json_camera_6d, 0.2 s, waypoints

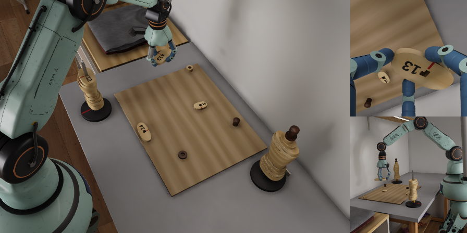R -59 -217 1139, -1 59 80, 53 -68 51, 46, tips 0 -29 146, 28 15 147, -27 16 147. Base. Camera 961, 2 -60 -80
{"arm": {"position": [-0.059, -0.217, 1.139], "rotation": [-0.848, -0.432, 0.308, 0.530, -0.678, 0.509], "gripper": 0.046, "thumb": [0.000, -0.029, 0.146], "index": [0.028, 0.015, 0.147], "middle": [-0.027, 0.016, 0.147]}, "base": [0.000, 0.000, 0.000]}

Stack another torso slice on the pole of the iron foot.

{"arm": {"position": [-0.090, -0.219, 1.109], "rotation": [-0.922, -0.320, 0.219, 0.388, -0.737, 0.554], "gripper": 0.031, "thumb": [0.000, -0.027, 0.146], "index": [0.020, 0.013, 0.145], "middle": [-0.019, 0.013, 0.145]}, "base": [0.000, 0.000, 0.000]}
